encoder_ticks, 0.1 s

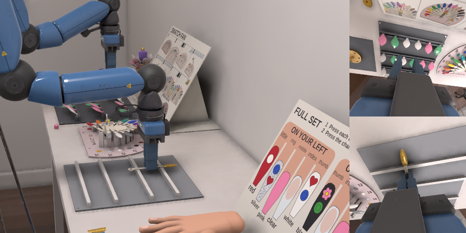R joints 2 5 89 0 -94 -2, 469 -228 23, 0 0 -100, 0 -100 0, 7. L joints 22 13 100 0 -112 -22, 472 375 134, 1 0 -100, 0 -100 0, 31. Torso joints 758. Base. Camera 148 -1572 594, 26 92 -31, 96 -27 1
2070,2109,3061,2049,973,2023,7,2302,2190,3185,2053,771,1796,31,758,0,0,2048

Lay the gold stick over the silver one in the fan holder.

2070,2108,3094,2049,941,2023,0,2302,2190,3185,2053,771,1795,31,758,0,0,2048
